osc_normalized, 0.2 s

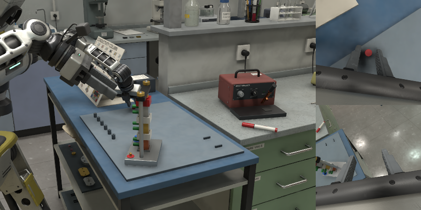R 459 -242 343, 77 13 -62, 17 -99 0, 58. L 405 505 32, 14 51 -85, 96 -26 1, 32. Base. Camera 627 -1059 607, -6 94 -34, 100 7 0

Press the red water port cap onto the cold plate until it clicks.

[0.000, 0.000, 0.000, 0.000, 0.000, 0.000, -0.05, 0.002, 0.004, -0.011, 0.000, 0.000, 0.000, 0.42, 0.000, 0.000, 0.000]
